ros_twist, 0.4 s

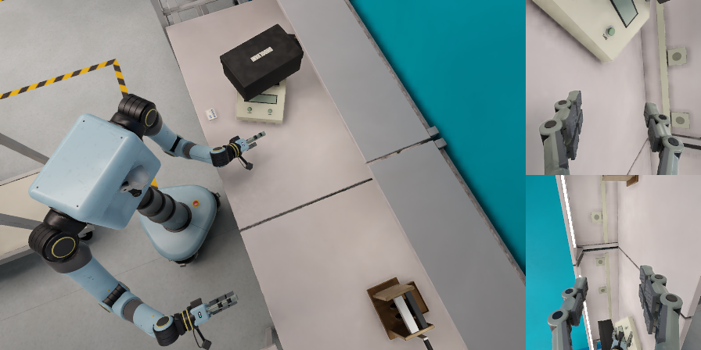R 591 -187 1044, 66 72 -23, -16 -17 -97, 62. L 399 440 928, 37 80 -47, 47 28 84, 73. Camera 649 -56 2103, -13 28 -95, 92 40 -1

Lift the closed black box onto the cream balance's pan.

finished: true
